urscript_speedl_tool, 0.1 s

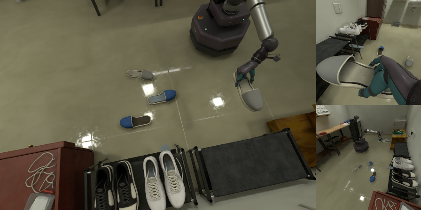R 496 824 453, 11 83 -54, -98 0 -19, 53, tips 15 0 125, 15 91 126, 7 45 63, -11 43 55, -22 42 51. Base. Camera 1308, -3 93 36, 100 3 0

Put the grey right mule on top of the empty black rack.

speedl(in_tool([0.000, 0.000, 0.004, 0.00, 0.00, 0.00]), a=5)
rq_move(154)
set_thumb([0.000, 0.000, 0.000])
set_index([0.000, 0.000, 0.000])
set_middle([0.000, 0.000, 0.000])
set_ring([0.000, 0.000, 0.000])
set_little([0.000, 0.000, 0.000])
set_base([0.066, -0.053, 0.00])
